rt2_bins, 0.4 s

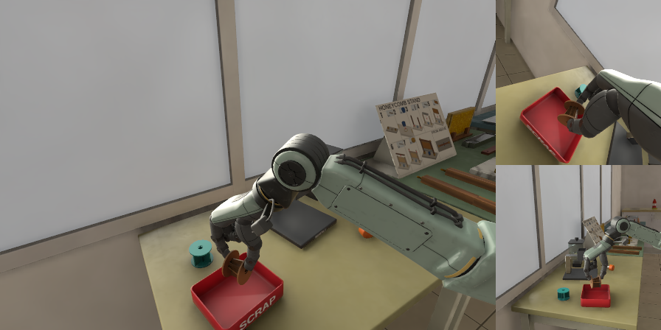R 529 354 871, 0 0 -100, 85 52 0, 22, tips 20 27 149, 20 82 150, 8 54 76, -14 51 68. Base. Camera 140 484 1260, 84 -36 -41, -41 -91 -5

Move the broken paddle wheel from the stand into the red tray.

0 126 132 127 128 128 128 241 128 128 128 128 128 128 128 128 128 128 128 128 128 128 128
